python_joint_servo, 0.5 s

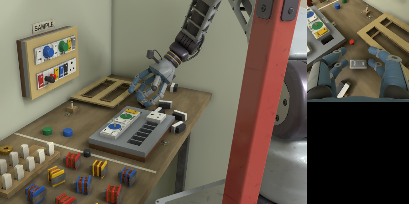R joints 17 57 82 48 67 -48, 916 -11 817, -1 71 -70, 100 1 0, 52, tips 18 -34 146, 18 34 146, -18 34 147, -18 -34 147. Torso joints 381. Base. Camera -35 469 1265, 80 -45 -40, -47 -88 5
arm.servo_j([0.293, 1.003, 1.433, 0.831, 1.161, -0.830])
arm.gripper.move(0.052)
arm.move_thumb(0.018, -0.034, 0.146)
arm.move_index(0.018, 0.034, 0.146)
arm.move_middle(-0.018, 0.034, 0.147)
arm.move_ring(-0.018, -0.034, 0.147)
torso.move(0.381)
base.move(0.000, 0.000, 0.000)

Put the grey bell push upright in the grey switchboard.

arm.servo_j([0.164, 0.884, 1.528, 0.525, 0.877, -0.542])
arm.gripper.move(0.036)
arm.move_thumb(0.018, -0.025, 0.146)
arm.move_index(0.018, 0.026, 0.147)
arm.move_middle(-0.018, 0.026, 0.147)
arm.move_ring(-0.018, -0.026, 0.147)
